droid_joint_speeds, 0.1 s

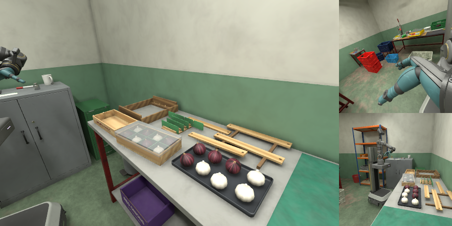R joints -24 -9 -3 129 -52 101 -152, 313 -99 1092, 45 -76 -47, -88 -47 -9, 81, tips 13 -10 103, 18 89 104, 3 90 105. Torso joints 522. Base. Camera 597 -944 1204, 41 83 -38, 89 -46 -4

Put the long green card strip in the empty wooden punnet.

[0.01, -0.02, -0.01, 0.01, -0.01, -0.01, -0.01, 0.00, 0.000, 0.000, 0.000, 0.000, 0.000, 0.000, 0.000, 0.000, 0.000, 0.000, 0.068, -0.090, 0.06]
